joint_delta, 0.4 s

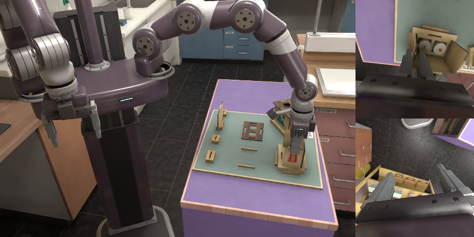R joints -22 12 4 127 0 38 22, 342 -76 333, 0 0 -100, 0 100 0, 94. L joints 54 59 15 72 0 34 3, 344 579 112, 0 0 -100, -84 54 0, 16. Torso joints 878. Base. Camera 1014 25 773, -81 20 -55, 28 96 -7

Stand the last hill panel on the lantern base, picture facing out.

R499499500501500499501500 L550340552662497448287500 B500500500
